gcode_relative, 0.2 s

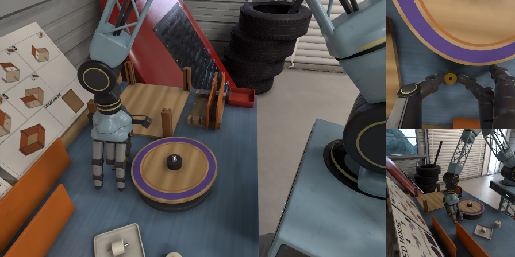R 626 126 846, 0 0 -100, -38 92 1, 28, tips 0 -27 176, 30 95 177, 0 24 179, -30 99 175. Camera 188 466 1383, 39 -67 -64, -86 -51 0

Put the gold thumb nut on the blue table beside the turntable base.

G91 G1 X-0.2 Y0.3 Z1.5 A0.0 B0.0 C0.5 S30.0
M100 (thumb) 0.0 -2.5 0.2
M100 (middle) 0.0 1.8 0.5
